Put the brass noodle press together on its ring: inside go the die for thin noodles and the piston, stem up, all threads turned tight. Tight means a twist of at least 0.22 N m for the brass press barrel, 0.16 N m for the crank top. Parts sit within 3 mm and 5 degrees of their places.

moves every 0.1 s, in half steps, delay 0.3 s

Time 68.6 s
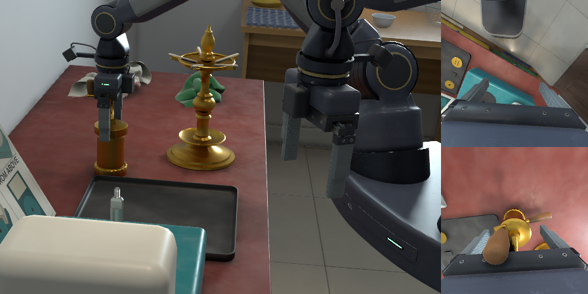C522 R454638612500600500507500600110e519538595 L538595471500600500539500408110e613512469

R502466501500422500500
R503484499500400500500
R503496499500386500500
R503500499500382500500
R503500499500384500500
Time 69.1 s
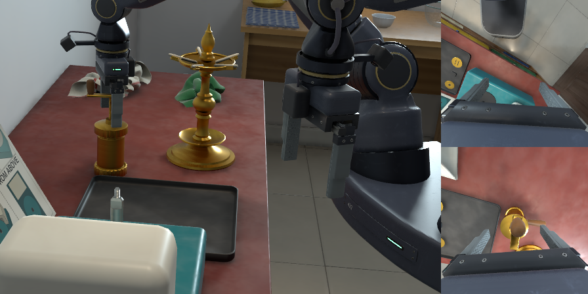C522 R454630612500600500460500592110e523535598 L538595471500600500539500408110e613512469

R503498499500384500500
R503498499500384500500
R503498499500382500500
R503498499500384500500e503508531
R501498498500384500500
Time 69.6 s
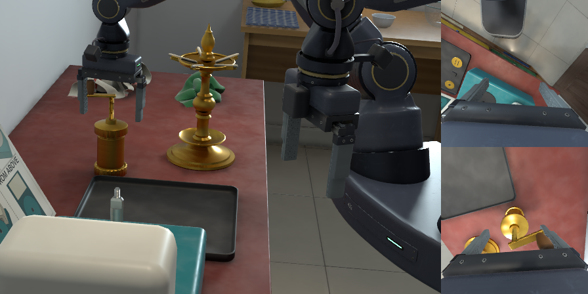C522 R454630612500600500401500510110e524535605 L538595471500600500539500408110e613512469

R502498501500382500500
R503498499500382500500
R503498499500384500500
R503498499500384500500
R500498500500382500500
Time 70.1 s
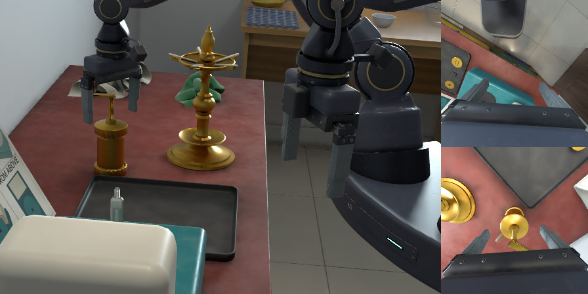C522 R454630612500600500442500419110e525537612 L538595471500600500539500408110e613512469

R501498498500384500500
R503498499500384500500
R503498499500382500500
R503498499500382500500
R503498499500384500500e500516524
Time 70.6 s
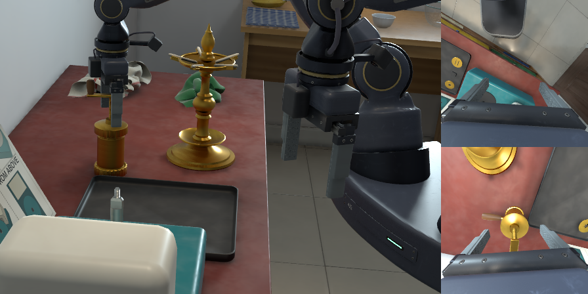C522 R454630611500600500541500409110e526539617 L538595471500600500539500408110e613512469

R503500499500384500500
R503498499500382500500
R503498499502382501500
R503498499500384500500
R503498499500384500500
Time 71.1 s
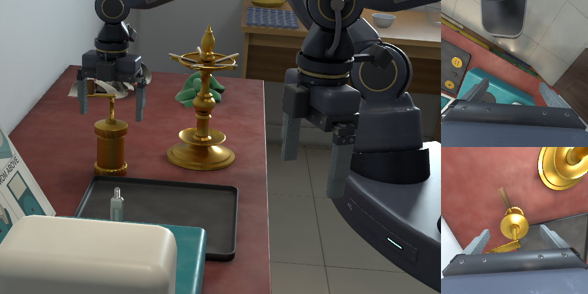C522 R454631612500600500600500491110e526542623 L538595471500600500539500408110e613512469

R501498498499382502500
R503498499499382502500e501518523
R503500499500386500500
R503514499500400500500
R501532498500422500500
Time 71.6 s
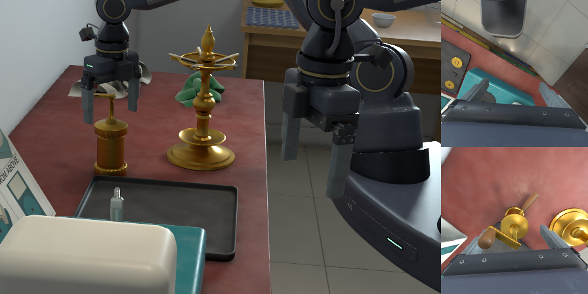C522 R454630611500600500557500582110e527545628 L538595471500600500539500408110e613512469

R501538498500448500500
R503530499500466500500e493526514
R503518499500482500500
hold
hold
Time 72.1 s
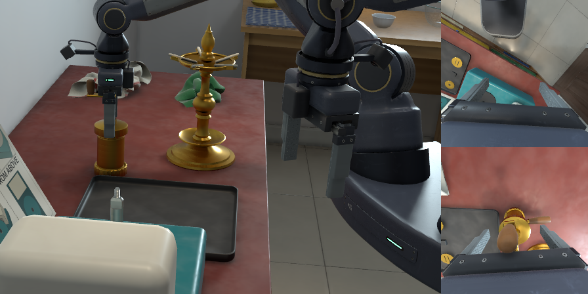C522 R454637611500600500488500599110e525550632 L538595471500600500539500408110e613512469

hold
R503496499499500502460
R503496499499500502460
R503498499500500500460
R501498498500500500460
R501498498502500501460
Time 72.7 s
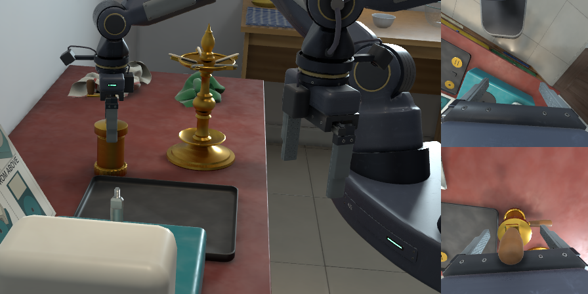C522 R454638612500600500483500599110e525553633 L538595471500600500539500408110e613512469

R503498499502500501460
R503498499500500500460
R503498499500500500490
R503500499500506500490
R503504499500520500490
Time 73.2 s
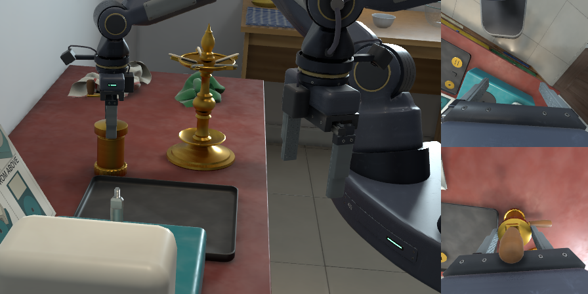C522 R454638612500600500483500599069e525552633 L538595471500600500539500408110e613512469

R503508499500544500500
R503508499500574500500
R504508498500596500500
R504508498500610500500
R504508498500610500500
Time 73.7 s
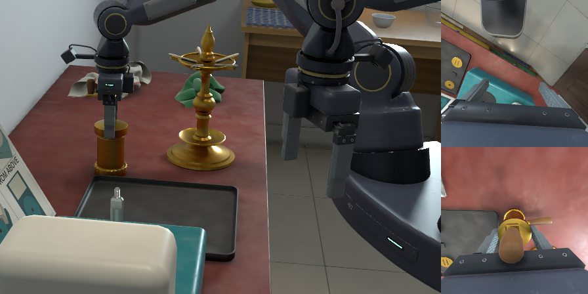C522 R454638612500600500499500600069e525552632 L538595471500600500539500408110e613512469

R502508497500610500500e495494487
R502508497500610500500
R502508497500608500500
R502508497499612502500
R502508497499610502500
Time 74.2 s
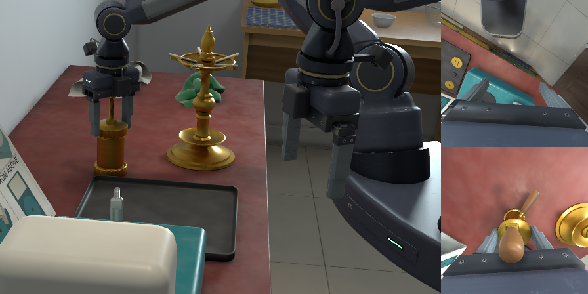C522 R454639612500600500579500562069e524548628 L538595471500600500539500408110e613512469

R501508496499608502500
R501508496499608502500
R499508497499610502500
R499508497500612500500
R499508497500612500500e494498481
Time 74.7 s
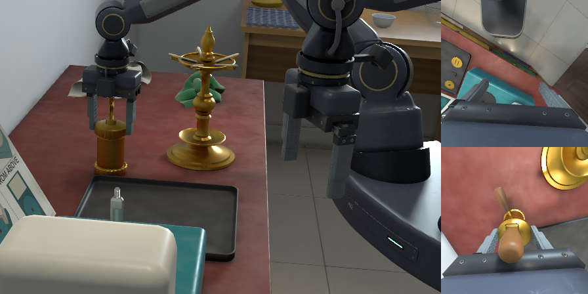C522 R455639612500600500595500470069e524545623 L538595471500600500539500408110e612512469

R499508497500608500500e494498484
R498508499499610502500
R498508499499608502500
R498508499502610501500
R500508500502610501500
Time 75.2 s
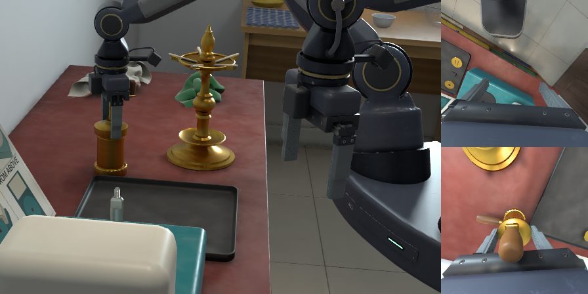C522 R455639612501600500528500404069e523543618 L538595471500600500539500408110e612512469

R500508500500610500500
R500508500500610500500
R500508500502610501500
R499508502502612501500
R502508501500608500500
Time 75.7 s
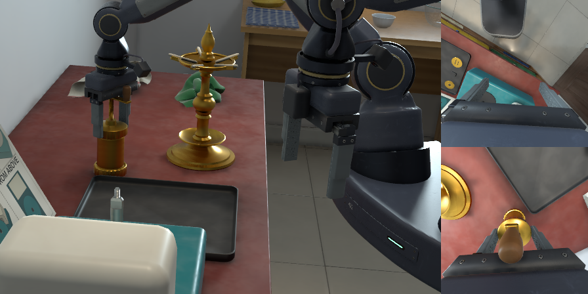C522 R455639611500600500436500423069e522540612 L538595470500600500539500408110e612512469

R502508501500608500500e494502481
R502508501500612500500
R502508501500608500500
R502508501500610500500
R503508502500610500500
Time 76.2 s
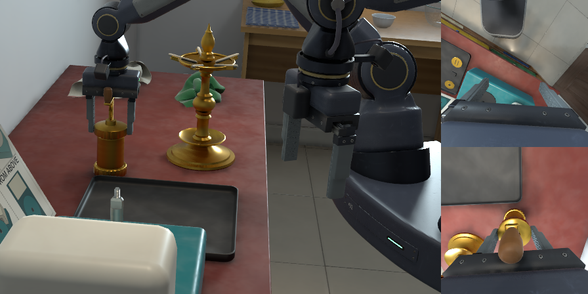C522 R454639611500600500400500510069e521539605 L538595470500600500539500408110e613512469

R503508502500610500500
R504508501501610498500
R504508501501600498500
R504506501501576498500
R504504501500546500500
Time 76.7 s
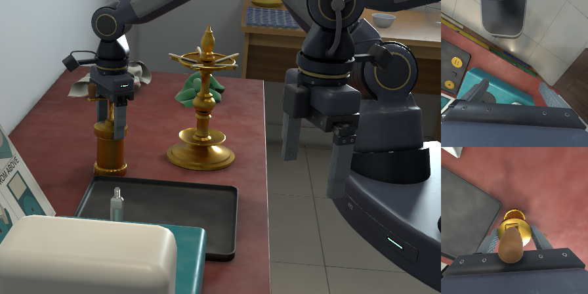C522 R454639611500600500452500588069e520539598 L538595470500600500539500408110e613512469

R504504501500520500500
hold
hold
R503498499
hold
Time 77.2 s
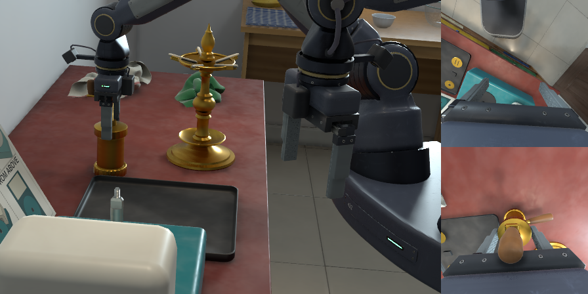C522 R454639612500600500507500600069e519539594 L538595471500600500539500408110e613512469

hold
hold
R503498499500500500540
R503498499500500500540
R503498499500500500540
R503498499500500500540
R502498501500500500530
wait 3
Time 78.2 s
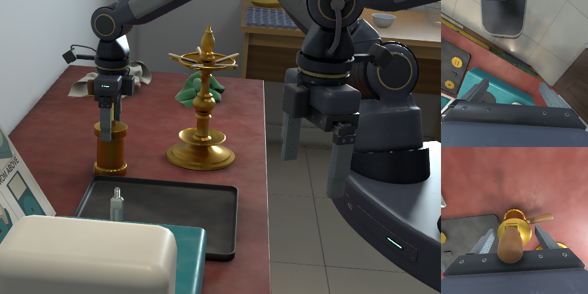C522 R454639612500600500507500600094e519539594 L538595471500600500539500408110e613512469

R501496498500498500500
R501484498500490500500
R501472498500478500500
R501460498500460500500
R503458499500440500500
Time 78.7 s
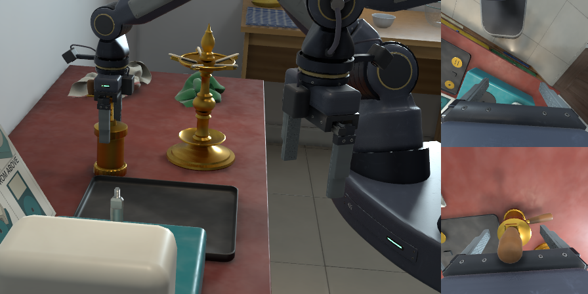C522 R454639612500600500506500600110e519539594 L538595471500600500539500408110e613512469

R503472499500412500500
R502488501500392500500
R502498501500382500500
R502498501500380500500
R503498499500380500500
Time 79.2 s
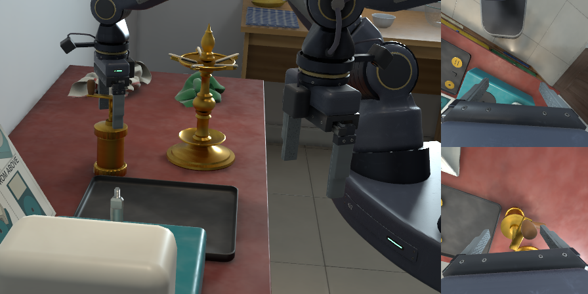C522 R454631611500600500454500589110e522536597 L538595471500600500539500408110e613512469

R503498499500378500500
R503500499500378500500
R503500499500378500500
R503498499500380500500
R503498499500382500500e503508531
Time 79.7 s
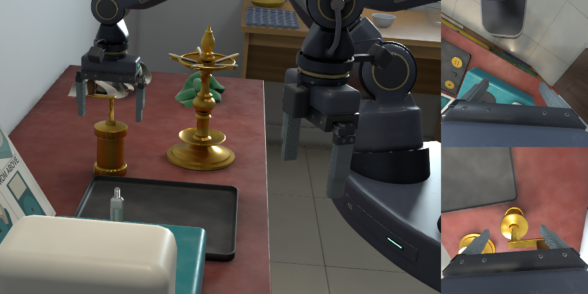C522 R454631611500600500400500500110e523536604 L538595471500600500539500408110e613512469

R503498499500380500500
R503498499500380500500
R503498499500378500500
R503498499500382500500
R501498498500380500500
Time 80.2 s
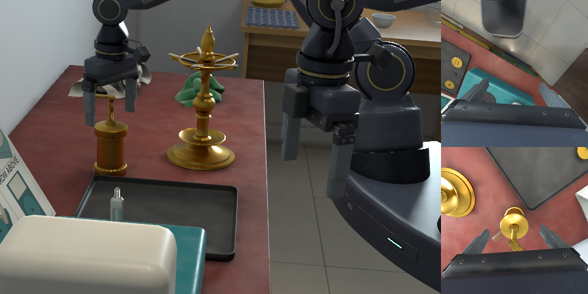C522 R454631611500600500453500412110e524537611 L538595471500600500539500408110e613512469

R501498498500380500500
R503498499500378500500
R503498499500380500500
R503498499500380500500
R502498501500380500500
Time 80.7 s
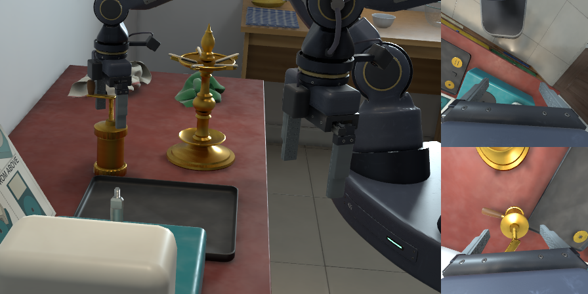C522 R454631611500600500556500417110e525539617 L538595471500600500539500408110e613512469

R503498499500380500500e500516524
R501498498500378500500
R503498499500380500500
R503498499500380500500
R503500499500380500500
